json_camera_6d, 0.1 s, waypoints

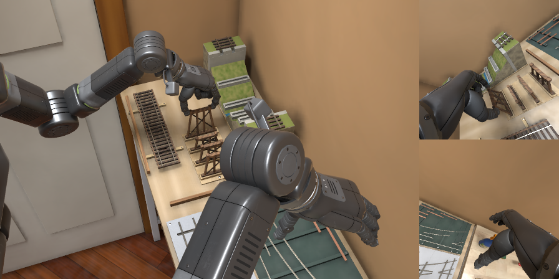R 159 125 686, 1 65 76, 99 -12 10, 96, tips 15 -12 123, 21 106 124, 4 106 125, -13 107 122, -28 104 102. L -23 -79 1198, 1 65 76, -94 25 -21, 34, tips 15 -13 124, 15 -80 126, 6 -44 67, -10 -40 60, -21 -40 54. Base. Camera 964, -1 -65 -76
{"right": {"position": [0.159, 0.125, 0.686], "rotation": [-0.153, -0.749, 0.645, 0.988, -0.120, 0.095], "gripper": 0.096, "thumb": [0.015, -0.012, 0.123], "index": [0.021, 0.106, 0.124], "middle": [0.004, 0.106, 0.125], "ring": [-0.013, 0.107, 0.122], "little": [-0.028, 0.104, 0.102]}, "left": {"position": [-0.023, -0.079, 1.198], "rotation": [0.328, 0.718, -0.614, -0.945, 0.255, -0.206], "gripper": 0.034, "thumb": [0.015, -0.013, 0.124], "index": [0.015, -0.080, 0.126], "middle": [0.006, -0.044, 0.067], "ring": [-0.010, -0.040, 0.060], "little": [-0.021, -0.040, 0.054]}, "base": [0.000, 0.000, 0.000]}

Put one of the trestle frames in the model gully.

{"right": {"position": [0.159, 0.126, 0.686], "rotation": [-0.153, -0.749, 0.645, 0.988, -0.121, 0.095], "gripper": 0.096, "thumb": [0.015, -0.012, 0.123], "index": [0.021, 0.106, 0.124], "middle": [0.004, 0.106, 0.125], "ring": [-0.013, 0.107, 0.122], "little": [-0.028, 0.104, 0.102]}, "left": {"position": [-0.014, -0.119, 1.182], "rotation": [0.321, 0.714, -0.622, -0.947, 0.251, -0.200], "gripper": 0.020, "thumb": [0.016, -0.031, 0.121], "index": [0.017, -0.063, 0.123], "middle": [0.006, -0.044, 0.064], "ring": [-0.010, -0.041, 0.057], "little": [-0.021, -0.041, 0.052]}, "base": [-0.001, 0.001, 0.000]}
